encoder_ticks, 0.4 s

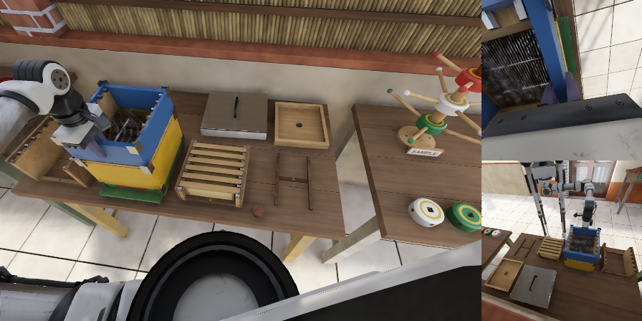R joints -79 95 87 98 84 93 93, 696 256 240, 0 0 -100, -92 38 0, 16. Torso joints 668. Base. Head -15 55. Camera 241 -18 709, 56 -15 -81, -26 -97 0
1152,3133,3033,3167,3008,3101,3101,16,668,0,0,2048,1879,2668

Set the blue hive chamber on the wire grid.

1142,3124,3030,3174,3012,3087,3104,0,668,0,0,2048,1880,2667
